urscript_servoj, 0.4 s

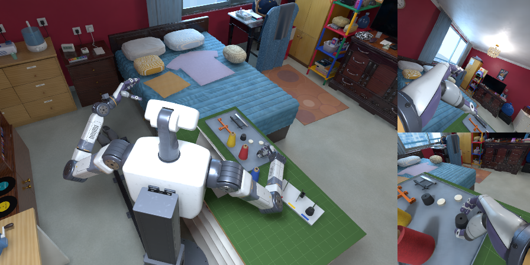R joints 14 38 -7 70 65 -36 21, 623 -413 33, 31 57 -77, 88 -48 0, 47, tips 15 15 125, 24 76 125, 7 77 126, -10 40 66, -21 39 60. L joints -1 49 24 120 92 -33 38, 523 319 464, 47 -87 -16, -83 -37 -42, 96, tips 15 12 123, 21 -106 124, 4 -106 125, -13 -107 122, -28 -104 102. Torso joints 837. Base. Camera -508 -208 1276, 69 13 -71, 21 -98 3
servoj([0.2402, 0.6689, -0.1246, 1.2281, 1.1311, -0.6299, 0.3725]) # right
rq_move(131) # right
set_thumb([0.015, 0.015, 0.125]) # right
set_index([0.024, 0.076, 0.125]) # right
set_middle([0.007, 0.077, 0.126]) # right
set_ring([-0.010, 0.040, 0.066]) # right
set_little([-0.021, 0.039, 0.060]) # right
servoj([-0.0165, 0.8583, 0.4157, 2.1025, 1.6056, -0.5675, 0.6560]) # left
rq_move(0) # left
set_thumb([0.015, 0.012, 0.123]) # left
set_index([0.021, -0.106, 0.124]) # left
set_middle([0.004, -0.106, 0.125]) # left
set_ring([-0.013, -0.107, 0.122]) # left
set_little([-0.028, -0.104, 0.102]) # left
set_torso([0.837])
set_base([0.000, 0.000, 0.0000])

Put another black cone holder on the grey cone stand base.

servoj([0.2427, 0.6612, -0.1278, 1.2095, 1.1409, -0.6182, 0.3517]) # right
rq_move(168) # right
set_thumb([0.015, 0.021, 0.125]) # right
set_index([0.024, 0.068, 0.125]) # right
set_middle([0.007, 0.067, 0.126]) # right
set_base([0.000, 0.000, -0.0002])
